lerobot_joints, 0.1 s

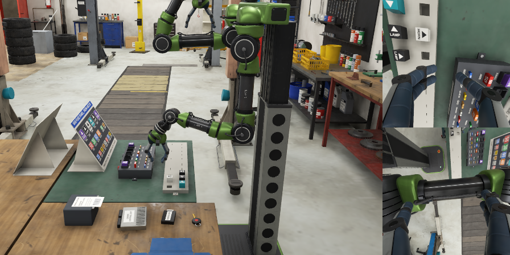R joints 0 78 130 0 111 0, 258 -223 1500, 0 0 -100, 100 0 0, 126, tips 0 -75 146, 12 74 147, -12 74 147. L joints -15 -8 111 -11 -64 -164, 472 137 884, 1 1 -100, 100 0 1, 35, tips 0 27 146, 12 -26 147, -12 -26 147. Torso joints 701. Base. Camera 358 1816 1647, -3 -94 -33, -100 2 2
{"right_j1.pos": 0.4, "right_j2.pos": 78.4, "right_j3.pos": 130.1, "right_j4.pos": 0.3, "right_j5.pos": 111.4, "right_j6.pos": -0.2, "right_grip.pos": 100, "right_thumb_x.pos": 0.0, "right_thumb_y.pos": -74.8, "right_thumb_z.pos": 145.6, "right_index_x.pos": 11.5, "right_index_y.pos": 73.6, "right_index_z.pos": 146.7, "right_middle_x.pos": -11.5, "right_middle_y.pos": 73.6, "right_middle_z.pos": 146.7, "left_j1.pos": -14.9, "left_j2.pos": -7.9, "left_j3.pos": 111.0, "left_j4.pos": -10.9, "left_j5.pos": -63.9, "left_j6.pos": -164.0, "left_grip.pos": 28, "left_thumb_x.pos": 0.0, "left_thumb_y.pos": 26.8, "left_thumb_z.pos": 145.6, "left_index_x.pos": 11.5, "left_index_y.pos": -25.7, "left_index_z.pos": 146.7, "left_middle_x.pos": -11.5, "left_middle_y.pos": -25.7, "left_middle_z.pos": 146.7, "t1.pos": 701.4, "forward.pos": 0.0, "left.pos": 0.0, "turn_left.pos": 0.0}

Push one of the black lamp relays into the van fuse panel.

{"right_j1.pos": 0.4, "right_j2.pos": 78.4, "right_j3.pos": 130.1, "right_j4.pos": 0.3, "right_j5.pos": 111.5, "right_j6.pos": -0.2, "right_grip.pos": 100, "right_thumb_x.pos": 0.0, "right_thumb_y.pos": -74.8, "right_thumb_z.pos": 145.6, "right_index_x.pos": 11.5, "right_index_y.pos": 73.6, "right_index_z.pos": 146.8, "right_middle_x.pos": -11.5, "right_middle_y.pos": 73.6, "right_middle_z.pos": 146.8, "left_j1.pos": -17.0, "left_j2.pos": -18.3, "left_j3.pos": 117.9, "left_j4.pos": -12.5, "left_j5.pos": -61.2, "left_j6.pos": -161.1, "left_grip.pos": 28, "left_thumb_x.pos": 0.0, "left_thumb_y.pos": 26.7, "left_thumb_z.pos": 145.6, "left_index_x.pos": 11.5, "left_index_y.pos": -25.8, "left_index_z.pos": 146.8, "left_middle_x.pos": -11.5, "left_middle_y.pos": -25.8, "left_middle_z.pos": 146.8, "t1.pos": 701.5, "forward.pos": -0.1, "left.pos": 0.0, "turn_left.pos": 0.0}
